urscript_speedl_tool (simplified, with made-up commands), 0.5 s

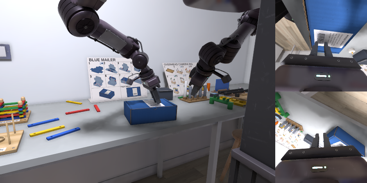R 259 153 736, -2 79 61, -63 47 -62, 14. L 96 207 777, 39 91 11, -28 0 96, 20. Base. Camera 302, 0 21 98, 100 -1 0

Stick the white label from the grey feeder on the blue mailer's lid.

right: speedl(in_tool([0.001, -0.001, -0.001, 0.00, 0.00, 0.00]), a=5)
right: rq_move(222)
left: speedl(in_tool([-0.009, -0.001, 0.014, 0.00, 0.00, 0.00]), a=5)
left: rq_move(208)
set_base([0.000, 0.000, 0.000])
